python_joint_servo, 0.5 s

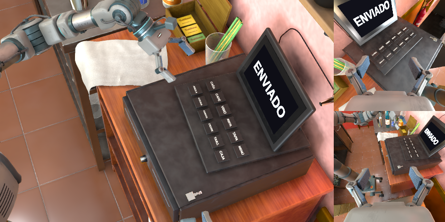R joints 47 57 -12 109 -59 85 -36, 426 -226 356, 11 88 -47, 99 -11 1, 96. L joints 51 48 -29 101 -101 70 -14, 595 224 244, 54 -58 -61, -74 -68 -1, 96. Torso joints 501. Camera 299 -549 1246, 17 54 -83, 95 -31 0
right.servo_j([0.819, 0.987, -0.209, 1.907, -1.027, 1.489, -0.624])
right.gripper.move(0.096)
left.servo_j([0.887, 0.835, -0.514, 1.763, -1.767, 1.218, -0.238])
left.gripper.move(0.096)
torso.move(0.501)

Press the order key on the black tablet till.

left.servo_j([0.886, 0.849, -0.504, 1.771, -1.750, 1.227, -0.240])
